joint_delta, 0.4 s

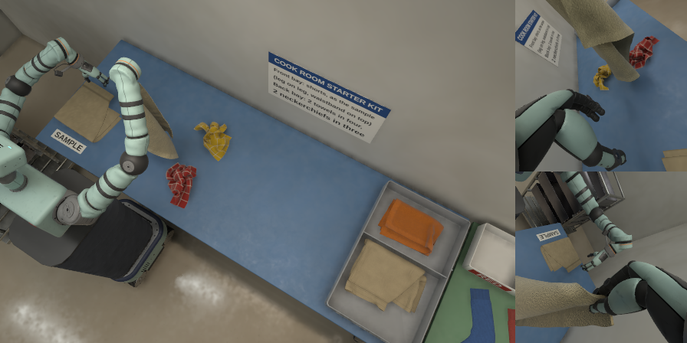R joints 115 57 -54 58 163 -123 -11, 503 -178 594, 29 -1 -96, -5 100 -2, 0, tips 10 34 105, 18 39 105, 4 44 106. L joints 80 43 -36 82 127 -117 24, 525 113 357, -6 15 -99, -36 92 16, 56, tips 13 -5 104, 18 -74 105, 3 -74 106. Torso joints 300. Base. Camera 115 -969 1707, 28 19 -94, 51 -86 -2

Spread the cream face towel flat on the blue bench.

R459436647456508334569500t508539477i496478487m500485492 L498496500498505495486501t500500500i500500500m500500500 B500500500
